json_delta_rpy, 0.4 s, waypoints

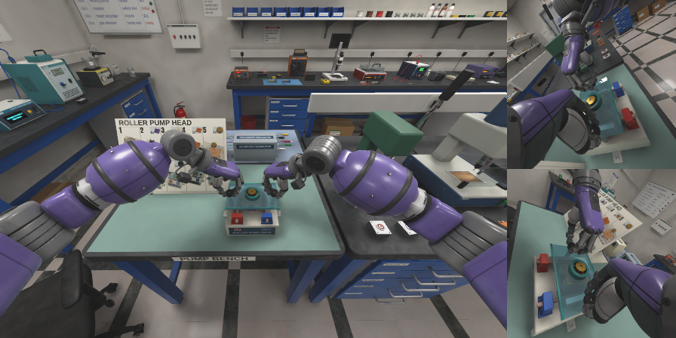R 497 -67 124, -2 -1 -100, 70 72 -2, 16, tips 16 32 123, 24 61 125, 6 64 125, -10 40 63. L 497 79 126, 1 1 -100, -31 95 1, 16, tips 16 -31 124, 25 -61 125, 6 -63 125, -10 -40 61. Base. Head 0 41. Camera 134 1 546, 75 0 -66, 0 -100 0

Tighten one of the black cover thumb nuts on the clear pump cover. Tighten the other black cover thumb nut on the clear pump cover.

{"right": {"position": {"x": 1.6, "y": -1.0, "z": 0.1}, "rotation": {"roll": 0.3, "pitch": -0.5, "yaw": -52.6}, "grip": 0.01, "thumb": {"thumb_x": 0.7, "thumb_y": 10.0, "thumb_z": -3.1}, "index": {"index_x": -1.0, "index_y": -5.8, "index_z": -1.9}, "middle": {"middle_x": -0.2, "middle_y": -6.7, "middle_z": -2.5}, "ring": {"ring_x": 0.0, "ring_y": 0.0, "ring_z": -2.0}}, "left": {"position": {"x": -0.2, "y": -1.2, "z": 0.0}, "rotation": {"roll": 0.0, "pitch": 0.5, "yaw": -52.7}, "grip": 0.01, "thumb": {"thumb_x": 0.5, "thumb_y": -10.4, "thumb_z": -3.5}, "index": {"index_x": -1.7, "index_y": 5.5, "index_z": -2.0}, "middle": {"middle_x": -0.5, "middle_y": 5.9, "middle_z": -2.6}, "ring": {"ring_x": 0.0, "ring_y": 0.1, "ring_z": -1.7}}, "base": {"forward": 0.1, "left": 0.0, "turn_left": 0.0}}
